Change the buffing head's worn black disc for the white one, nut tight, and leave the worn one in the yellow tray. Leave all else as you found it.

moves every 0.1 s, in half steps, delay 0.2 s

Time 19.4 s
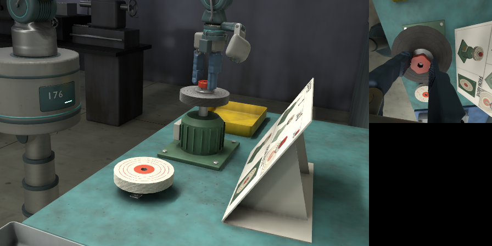C519 R526571536499600500577500436043e447466572

R498498522500376500500
R494498523500376500500
R490498522500376500500
R484498521499374502500
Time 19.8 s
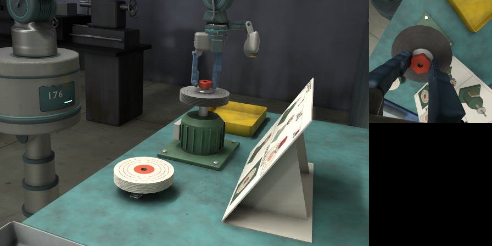C519 R527571541500600499599500517043e447466574

R481498518499374502500
R478498513499376502500
R475498508499376504500
R474498504497376503500
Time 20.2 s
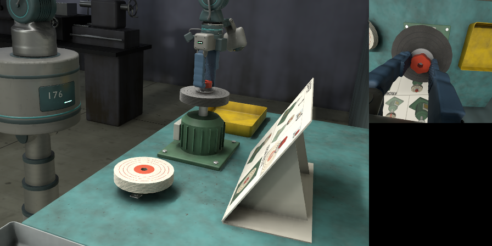C519 R525571544501600500550499587043e446462576

R473498499497374503500
R475498493496374501500
R476498490496376501500
R479496484496376501500
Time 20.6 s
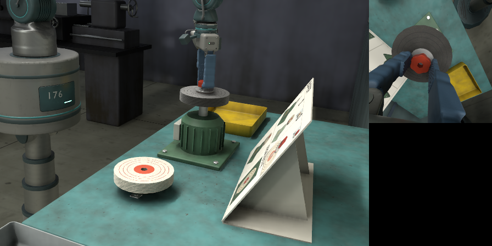C519 R520571545501600501466499594043e443459577

R484496481496376501500
R489496479494374500500
R493496478494374500500
R498496477496374499500
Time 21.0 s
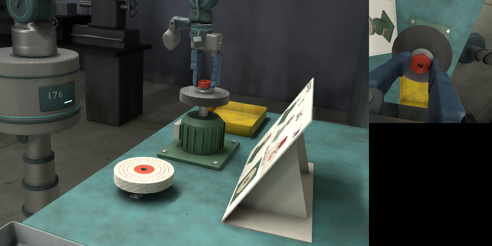C519 R517571542500600502406500535043e442458575

R501496480496390499500
R502496486496412499500
R502496492496444499500
R499496496498472499500
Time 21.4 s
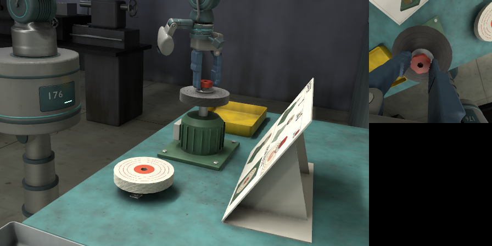C519 R517571537500600501410500456043e442459573

hold
hold
hold
R496496501500502500514
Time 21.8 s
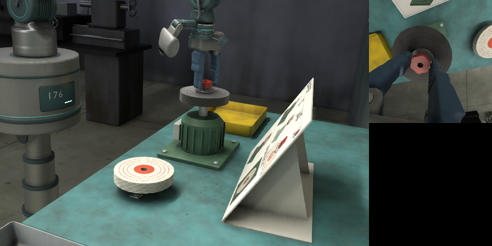C519 R518571536500600500420500440043e442460573

R496496501500500500512
hold
hold
R498498499
hold
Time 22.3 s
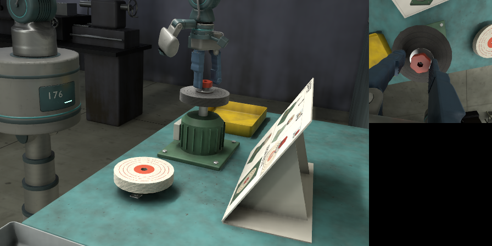C519 R517571537500600500420500440055e442459573

R496498501500514500500
R488498505500538500500
R485498511501570498500
R485496519501600498500
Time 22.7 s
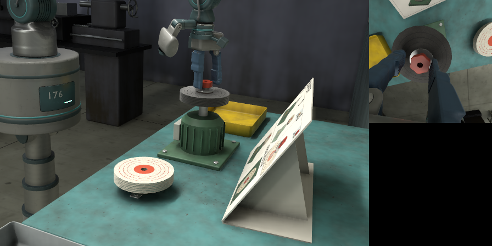C519 R517571537500600500417500445055e442460573

R491496527502618499500
R498498531502624501500
R507498529502626501500
R512498526502628499500
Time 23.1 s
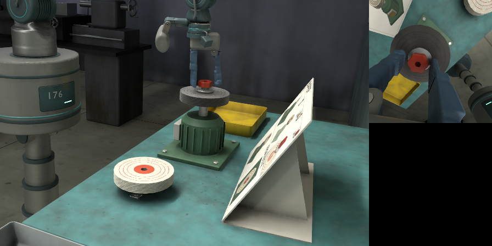C519 R515571541501600500401501512055e440457575

R517496521501628498500
R518496517501626498500
R524496510502626499500
R526498505502626499500
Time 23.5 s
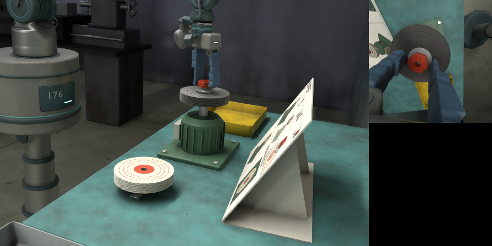C519 R519571545500600499446501584055e442457577

R525498498502626499500
R524498494501626498500
R520496487501626498500
R519498482501626498500
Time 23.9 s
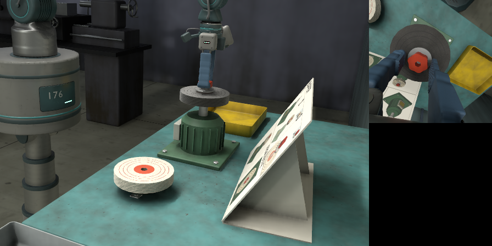C519 R524571546499600500531500595055e445461578

R514496477501626498500
R509498473501626498500
R502496469501626498500
R495498470501626498500
